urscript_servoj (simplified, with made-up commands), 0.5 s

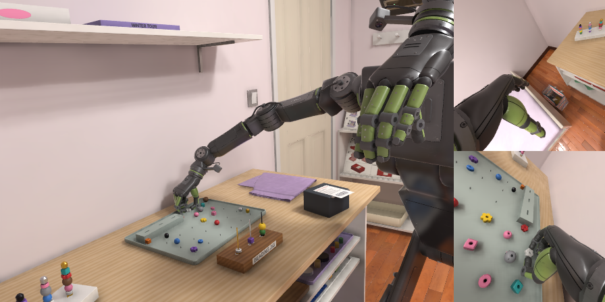R joints 37 73 -66 45 143 -37 -71, 427 -645 3, 4 1 -100, 99 14 4, 9, tips 17 28 105, 18 62 107, 7 44 73, -10 41 64, -22 39 58. L joints 81 42 -41 105 60 -110 43, 509 227 403, 0 0 -100, -100 0 0, 96, tips 15 12 123, 21 -106 124, 4 -106 125, -13 -107 122, -28 -104 102. Torso joints 442. Base. Camera 934 502 511, -51 -83 -22, -84 53 -7
right: servoj([0.6426, 1.2703, -1.1512, 0.7909, 2.4994, -0.6516, -1.2371])
right: rq_move(230)
right: set_thumb([0.017, 0.028, 0.105])
right: set_index([0.018, 0.062, 0.107])
right: set_middle([0.007, 0.044, 0.073])
right: set_ring([-0.010, 0.041, 0.064])
right: set_little([-0.022, 0.039, 0.058])
left: servoj([1.4129, 0.7265, -0.7114, 1.8254, 1.0512, -1.9203, 0.7488])
left: rq_move(0)
left: set_thumb([0.015, 0.012, 0.123])
left: set_index([0.021, -0.106, 0.124])
left: set_middle([0.004, -0.106, 0.125])
left: set_ring([-0.013, -0.107, 0.122])
left: set_little([-0.028, -0.104, 0.102])
set_torso([0.442])
set_base([0.000, 0.000, 0.0000])

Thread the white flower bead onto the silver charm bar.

right: servoj([0.6472, 1.2941, -1.1533, 0.8291, 2.4868, -0.6499, -1.2186])
right: rq_move(242)
right: set_thumb([0.018, 0.032, 0.105])
right: set_index([0.019, 0.058, 0.106])
right: set_middle([0.007, 0.044, 0.067])
right: set_ring([-0.010, 0.041, 0.059])
right: set_little([-0.021, 0.040, 0.054])
left: servoj([1.4125, 0.7279, -0.7105, 1.8263, 1.0519, -1.9202, 0.7486])
